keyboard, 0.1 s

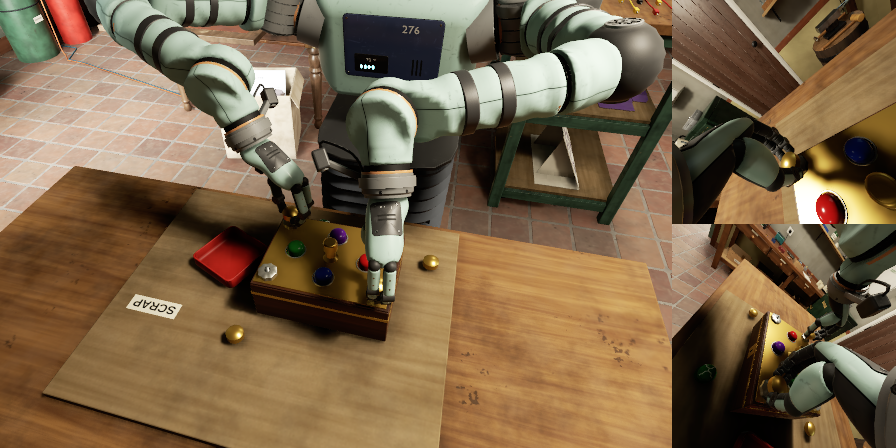R -75 443 476, -1 100 0, 74 1 -67, 18, tips 12 24 104, 20 55 105, 5 55 105. L 44 443 341, 0 100 0, -5 0 100, 18, tips 14 -24 104, 20 -55 105, 5 -55 105. Base. Camera 558, -1 70 71, 100 2 0

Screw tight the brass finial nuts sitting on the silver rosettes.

R> f1 e12 x15 index -1 -1 0 L> e12 x15 middle 0 1 0
